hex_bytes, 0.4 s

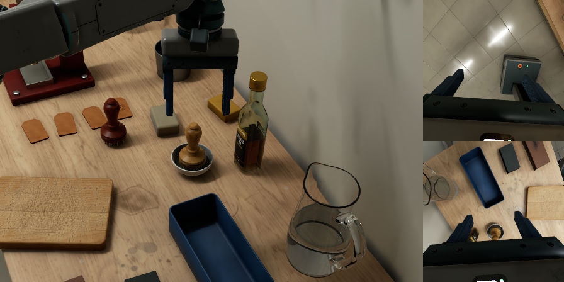R 11 624 757, 2 98 -21, -100 0 -8, 77. L -1110 710 1178, 0 100 0, 95 0 -32, 110. Camera 903, 4 68 74, 100 -5 0

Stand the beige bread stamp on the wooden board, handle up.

3F47E89C28FE99F4FC65D7FF8077FE8008007FF000
